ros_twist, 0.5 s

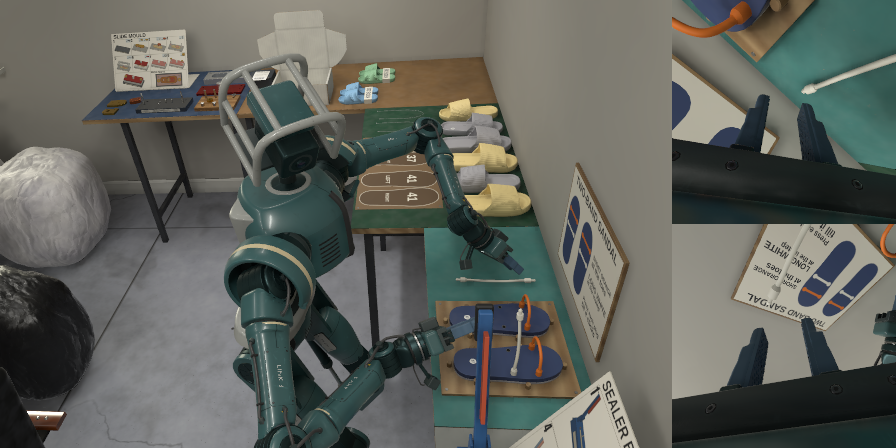R 456 -107 205, 84 52 16, -26 65 -71, 36. L 538 221 90, 67 10 -73, -51 77 -37, 30. Base. Camera 461 -937 1088, -27 76 -60, 96 27 -9

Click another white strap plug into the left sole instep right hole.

right_twist: {linear: {x: 0.055, y: 0.015, z: 0.007}, angular: {x: 1.21, y: 0.05, z: -0.19}}
right_gripper: {position: 0.036}
left_twist: {linear: {x: 0.026, y: 0.087, z: -0.070}, angular: {x: 0.78, y: -0.26, z: -0.68}}
left_gripper: {position: 0.030}
cmd_vel: {linear: {x: 0.000, y: 0.000}, angular: {z: 0.000}}
